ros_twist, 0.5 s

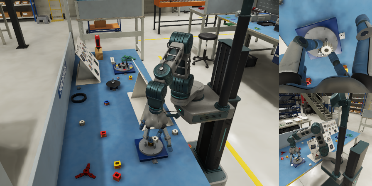R 417 362 958, 0 0 -100, 87 49 0, 27, tips 0 -22 157, 97 0 156, 0 24 157, -97 0 156. Base. Camera 637 1058 1656, -18 -83 -53, -98 21 0

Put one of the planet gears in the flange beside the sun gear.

twist: {linear: {x: -0.001, y: 0.000, z: -0.052}, angular: {x: 0.00, y: 0.00, z: 0.01}}
gripper: {position: 0.012}
thumb: {thumb_x: 0.000, thumb_y: 0.000, thumb_z: 0.000}
index: {index_x: 0.000, index_y: 0.000, index_z: 0.000}
middle: {middle_x: 0.000, middle_y: 0.000, middle_z: 0.000}
ring: {ring_x: 0.000, ring_y: 0.000, ring_z: 0.000}
cmd_vel: {linear: {x: 0.000, y: 0.000}, angular: {z: 0.000}}
